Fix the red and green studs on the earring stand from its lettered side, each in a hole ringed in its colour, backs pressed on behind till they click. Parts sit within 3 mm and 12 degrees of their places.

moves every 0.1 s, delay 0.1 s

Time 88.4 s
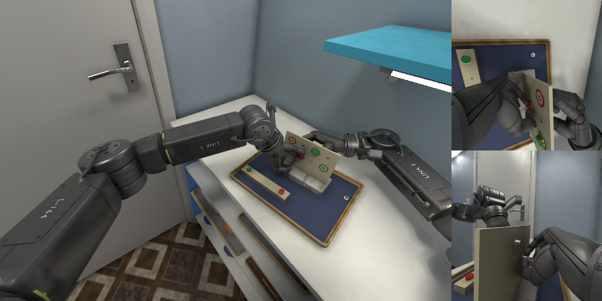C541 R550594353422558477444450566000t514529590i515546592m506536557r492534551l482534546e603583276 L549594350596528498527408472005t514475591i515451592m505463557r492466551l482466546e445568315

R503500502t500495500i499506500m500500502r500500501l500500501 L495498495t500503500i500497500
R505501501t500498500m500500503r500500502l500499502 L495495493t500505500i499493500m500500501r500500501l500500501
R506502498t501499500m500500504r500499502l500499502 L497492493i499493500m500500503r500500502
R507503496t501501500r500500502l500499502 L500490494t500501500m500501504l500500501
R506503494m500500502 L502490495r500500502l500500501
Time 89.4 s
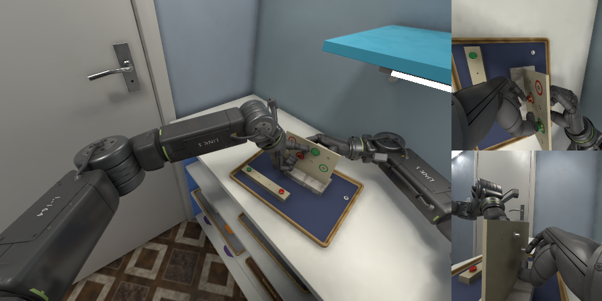C541 R553596352422558478444450566006t515526590i515553592m506536562r492534555l482533550e604584274 L549590347596528498527408472014t514479591i514443592m505463562r492466555l482466548e444566315

R494500496 L503498502i500499500
R494500496i500501501
L503498501
Ri500502502 Li499500502
Ri499502503
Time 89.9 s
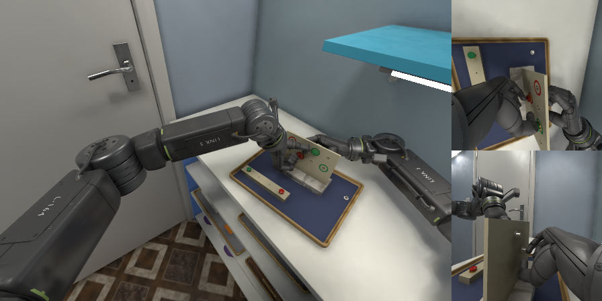C541 R553597352421558478445450567006t515526590i515552590m506536562r492534555l482533550e604584274 L550590347596529498527408473014t514479591i514442590m505463562r492466555l483467550e445566315

hold
Li499500503
Ri499503504 L501499501
R498499499 L498499498
R502498502 L494499495500500499500i499499503
R502498504503500499500i499503503 L492500493497498499500
R502498506506501498500i500501500 L490500493493496499500
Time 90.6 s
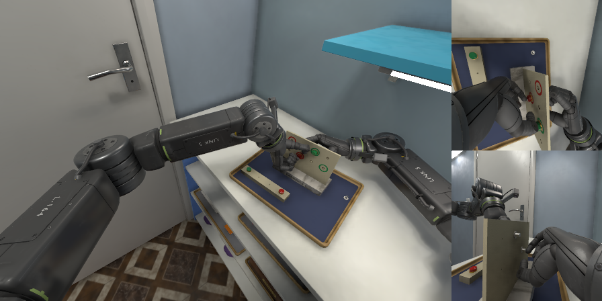C541 R553596352421557477444450566007t515526590i514554593m506536562r492534555l482533550e603584275 L549590347596528498527408473014t514479591i514442593m505463562r492466555l483467550e444566315

R498500507510501497500i501499498 L490500493488493500500i500501499
R495501507513501496500i501498498 L491500492485490500500i500501498
R491501508515500496500 L493501492483488500500
R490501508515500495500 L494501492482488499500i500500499
R490502508515500494500 L494501492481488499500
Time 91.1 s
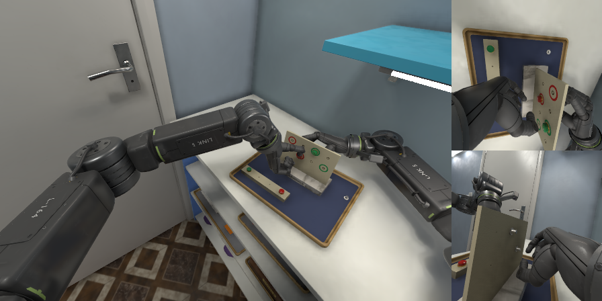C541 R553597356424564487443443559007t515526590i515554592m506536562r492534555l482533550e602584276 L546591344596528505529404493014t514479591i514442592m505463562r492466555l483467550e441567315

R490502509515500493500 L494501493481488499500
R490501509514499493500 L495501493481488500500
R490501510514498492500 L496502493482488500500
R491501510514498491500 L496502493482488500500
R492501510514498491500 L495502493482488499500
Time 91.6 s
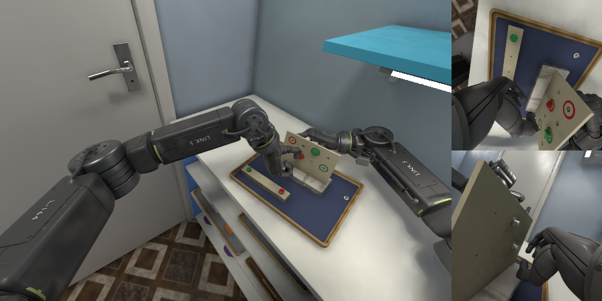C541 R549598361431572502436438544007t515526590i515553592m506536562r492534555l482533550e599584279 L544592342594531515526407527014t514479591i514442592m505463562r492466555l483467550e441569315

R493501510514497491500 L495502493481488499500
R493500511514497491500 L495502492481488499500
R492501511514497490500 L496502493481488500500
R493501511514496490500 L496502493482488500500
R493501510514496490500 L496502493482488499500
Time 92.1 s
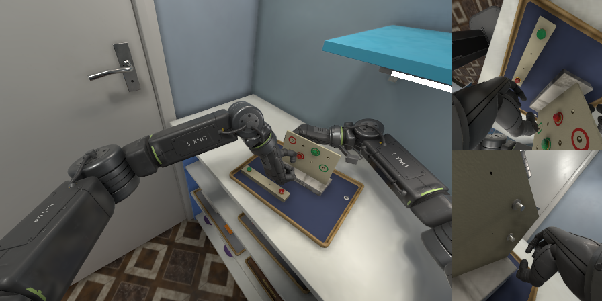C541 R546600367442580516425440528007t515526590i515553592m506536562r492534555l482533550e596582283 L542593339591535523517420557014t514479591i514442592m505463562r492466555l483467550e440571314

R493502510514495490500 L496502493481488499500
R493503509514495490500 L496503493481488499500
R494503509514495491500 L496503493481489500500
R494503508513495491500 L496503493482489500500
R494502507513494490500 L496503494482488500500
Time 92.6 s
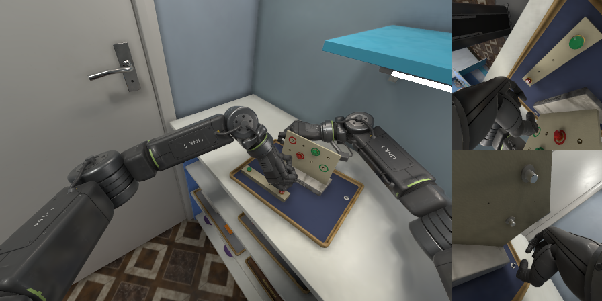C541 R544601372452583529415448509007t515526590i515553592m506536562r492534555l482533550e592580287 L540595336586543528504440580014t514479591i514442592m505463562r492466555l483467550e439574313

R493502506514494490500 L496503494481488500500
R494502505514494490500 L496503494481488499500
R494502503514494490500 L496503494481488499500
R494501501513493490500 L496503493481488500500
R493501500514493490500 L496503494482488500500
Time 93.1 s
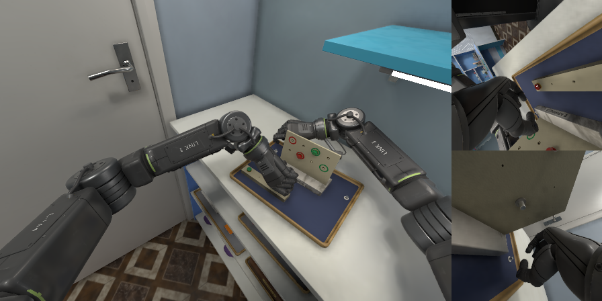C541 R542603376462582543408461491007t515526590i515553592m506536562r492534555l482533550e590579289 L539597334580551530487466593014t514479591i514442592m505463562r492466555l483467550e437578312

R493500500514492490500 L496503494482489500500
R494500499514492490500 L496503494482489499500
R495500498513492491500 L496503494482489499500
R496500497511493492500 L496503495484490500500
R497499497509495494500 L497502497488493500500
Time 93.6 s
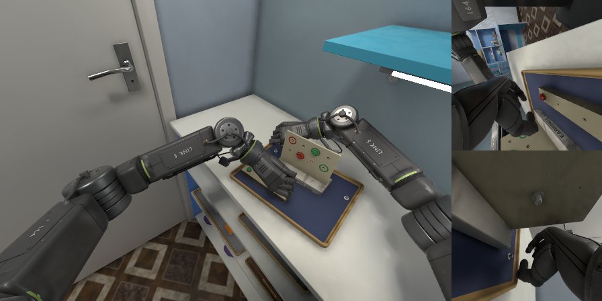C541 R540603377468577556406480473007t515526590i515553592m506536562r492534555l482533550e590579289 L537599332575560528470494595014t514479591i514442592m505463562r492466555l483467550e434582310

R498499498505497496500 L498501498493496500500
hold
hold
hold
hold
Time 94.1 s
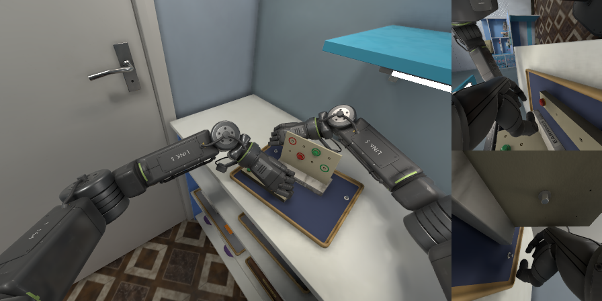C541 R539603377470574560406488468007t515526590i515553592m506536562r492534555l482533550e591578289 L536599331573563526463504593014t514479591i514442592m505463562r492466555l483467550e433583309

hold
R500504499 L500505498
R500509498 L500510498
R500512498 L500513498
R500512498 L500512499
